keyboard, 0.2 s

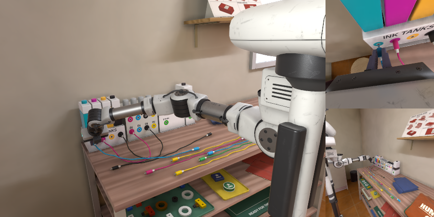R -357 473 1002, -32 75 58, 87 -1 49, 13. Base. Camera 532, -2 31 95, 100 6 0

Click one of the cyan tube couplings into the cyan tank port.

> a3 w4 x13
